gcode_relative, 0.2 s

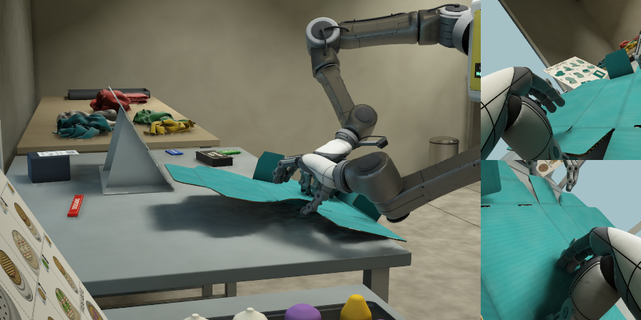R 577 -55 804, 27 4 -96, 85 45 26, 70, tips 12 7 134, 25 94 135, 7 94 135, -11 94 131. L 730 154 857, 32 -61 -73, -34 64 -69, 73, tips 11 -7 134, 25 -96 136, 6 -95 135, -11 -95 131. Base. Camera 1226 1448 1182, -27 -95 -18, -96 27 0

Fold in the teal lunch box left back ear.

T1 G91 G1 X0.3 Y0.6 Z0.0 A0.3 B0.5 C-0.3 S67.9
T2 G91 G1 X-8.7 Y-12.6 Z23.8 A2.4 B1.2 C-2.8 S47.7
T2 M100 (thumb) 1.1 -14.4 -1.1
T2 M100 (index) 0.0 7.6 0.0
T2 M100 (middle) 0.0 3.9 0.0
